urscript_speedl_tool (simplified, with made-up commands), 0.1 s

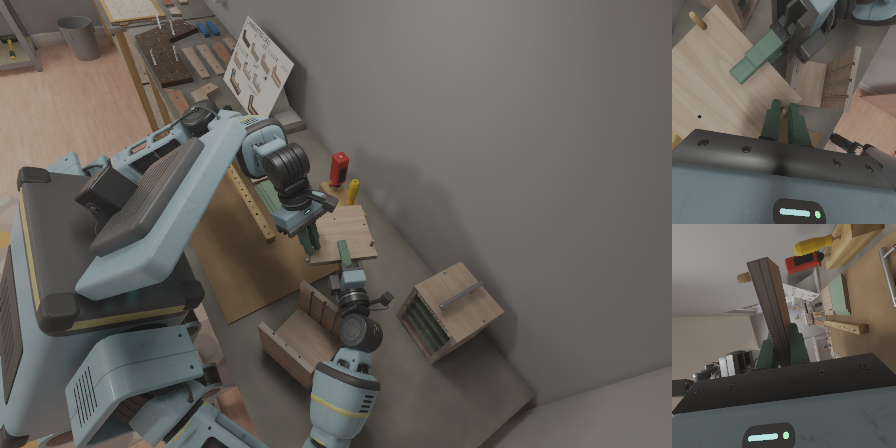R 88 687 449, -18 2 98, -2 100 -2, 15. L 18 659 430, 30 91 -29, -69 0 -73, 12. Base. Camera 944, 9 79 60, 99 -11 0

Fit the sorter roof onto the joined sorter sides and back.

right: speedl(in_tool([0.000, 0.000, 0.000, 0.00, 0.00, 0.00]), a=5)
right: rq_move(255)
left: speedl(in_tool([0.000, 0.000, 0.000, 0.00, 0.00, 0.00]), a=5)
left: rq_move(208)
set_base([0.000, 0.000, 0.00])
